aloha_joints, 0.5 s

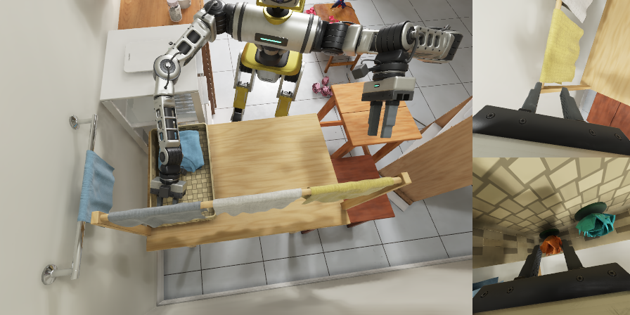R joints 89 21 -118 48 -114 22 52, 757 -211 51, 80 7 -59, -9 100 0, 40. L joints 142 67 -103 115 76 -84 -27, 473 326 392, 80 17 -57, -53 -22 -82, 38. Torso joints 282. Base. Camera 829 60 885, -38 -10 -92, -26 97 0
[2.483, 1.171, -1.796, 2.015, 1.325, -1.473, -0.471, 0.34, 1.556, 0.375, -2.057, 0.839, -1.982, 0.382, 0.901, 0.37, 0.282, 0.000, 0.000, 0.000]

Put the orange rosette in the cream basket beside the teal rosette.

[2.482, 1.170, -1.797, 2.013, 1.324, -1.472, -0.471, 0.34, 1.511, 0.346, -2.052, 0.776, -1.968, 0.353, 0.877, 0.36, 0.282, 0.000, 0.000, 0.000]
